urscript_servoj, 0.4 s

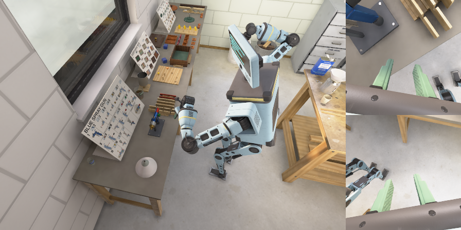R joints 78 125 -30 131 131 -80 158, 268 -416 1162, 26 21 -94, 65 -76 1, 40. L joints 78 45 -59 122 51 -103 29, 476 223 921, 32 9 -94, -52 -81 -26, 39. Torso joints 438. Base. Camera 120 1017 2079, 27 -54 -79, -89 -45 1
servoj([1.3639, 2.1886, -0.5240, 2.2873, 2.2906, -1.3945, 2.7610]) # right
rq_move(161) # right
servoj([1.3558, 0.7824, -1.0251, 2.1344, 0.8941, -1.8045, 0.4980]) # left
rq_move(164) # left
set_torso([0.438])
set_base([0.000, 0.000, 0.0000])

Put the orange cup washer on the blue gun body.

servoj([1.3635, 2.1883, -0.5249, 2.2877, 2.2901, -1.3938, 2.7612]) # right
servoj([1.4517, 0.7677, -1.1020, 2.0459, 1.1447, -1.7961, 0.3228]) # left
set_base([0.000, 0.000, -0.0003])
